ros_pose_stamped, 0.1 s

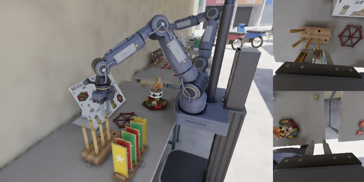R 340 -350 1148, 0 -1 -100, 0 -100 1, 28. L 423 477 1047, 1 0 -100, -1 -100 0, 32. Base. Camera 8 988 1460, 40 -81 -43, -90 -43 -2
right_pose: {position: {x: 0.3400, y: -0.3500, z: 1.1480}, orientation: {x: 1.000, y: 0.000, z: 0.001, w: 0.003}}
right_gripper: {position: 0.0277}
left_pose: {position: {x: 0.4232, y: 0.4771, z: 1.0472}, orientation: {x: -1.000, y: 0.005, z: -0.003, w: 0.002}}
left_gripper: {position: 0.0319}
base: {forward: 0.0000, left: 0.0000, turn_left: 0.000}

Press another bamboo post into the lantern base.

right_pose: {position: {x: 0.3401, y: -0.3499, z: 1.1480}, orientation: {x: 1.000, y: 0.000, z: 0.001, w: 0.003}}
left_pose: {position: {x: 0.4234, y: 0.4768, z: 1.0475}, orientation: {x: -1.000, y: 0.005, z: -0.003, w: 0.001}}
base: {forward: 0.0001, left: -0.0001, turn_left: 0.000}
